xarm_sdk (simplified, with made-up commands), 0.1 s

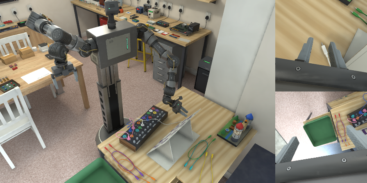R 373 -512 1387, 0 0 -100, 0 100 0, 110. L 639 301 865, 67 48 -57, 58 -82 0, 36. Base. Camera 1447 -766 2115, -64 46 -62, 59 81 -2
right.set_servo_cartesian([372.7, -512.3, 1387.3, -180.0, 0.0, 180.0])
right.set_gripper_position(850)
left.set_servo_cartesian([638.8, 301.0, 864.8, -179.7, -55.3, 35.1])
left.set_gripper_position(280)
base.move(0.0, 0.0, 0.0)

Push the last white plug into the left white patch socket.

right.set_servo_cartesian([372.4, -512.3, 1387.3, -180.0, 0.0, 180.0])
left.set_servo_cartesian([638.9, 300.9, 855.7, -180.1, -55.2, 35.5])
base.move(-0.1, 0.0, 0.0)
